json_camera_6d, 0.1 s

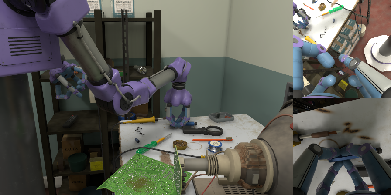R 146 123 1148, 0 93 36, 66 28 -70, 17, tips 0 -19 176, 15 -8 173, -3 18 175, -17 8 174. L -307 -14 1087, 62 78 -11, -27 7 -96, 15, tips 0 1 179, 34 0 132, 0 -34 132, -34 0 132. Camera 1233, 0 -95 -30
{"right": {"position": [0.146, 0.123, 1.148], "rotation": [0.754, -0.235, 0.613, 0.657, 0.275, -0.702], "gripper": 0.017, "thumb": [0.000, -0.019, 0.176], "index": [0.015, -0.008, 0.173], "middle": [-0.003, 0.018, 0.175], "ring": [-0.017, 0.008, 0.174]}, "left": {"position": [-0.307, -0.014, 1.087], "rotation": [0.742, -0.622, -0.250, -0.265, 0.070, -0.962], "gripper": 0.015, "thumb": [0.000, 0.001, 0.179], "index": [0.034, 0.000, 0.132], "middle": [0.000, -0.034, 0.132], "ring": [-0.034, 0.000, 0.132]}}

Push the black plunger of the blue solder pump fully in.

{"right": {"position": [0.145, 0.127, 1.149], "rotation": [0.751, -0.243, 0.614, 0.660, 0.274, -0.699], "gripper": 0.002, "thumb": [-0.003, 0.000, 0.163], "index": [-0.003, 0.010, 0.161], "middle": [0.012, -0.005, 0.158], "ring": [0.001, -0.010, 0.162]}, "left": {"position": [-0.307, -0.014, 1.087], "rotation": [0.742, -0.622, -0.250, -0.266, 0.070, -0.962], "gripper": 0.016, "thumb": [0.000, 0.001, 0.179], "index": [0.034, 0.000, 0.132], "middle": [0.000, -0.034, 0.132], "ring": [-0.034, 0.000, 0.132]}}
